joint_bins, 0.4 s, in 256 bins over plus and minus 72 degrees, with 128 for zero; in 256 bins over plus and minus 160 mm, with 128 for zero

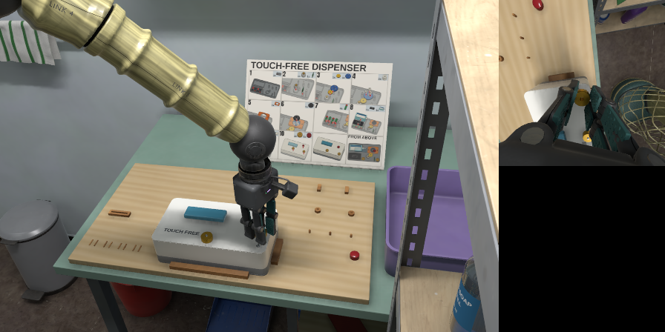R joints 143 8 -52 114 38 -42 47, 488 -656 150, 1 0 -100, -81 58 0, 22. Torso joints 597. Base. Camera -253 -736 866, 80 10 -59, 6 -99 -8

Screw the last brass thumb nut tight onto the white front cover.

127 129 128 128 128 129 128 28 128 128 128 128
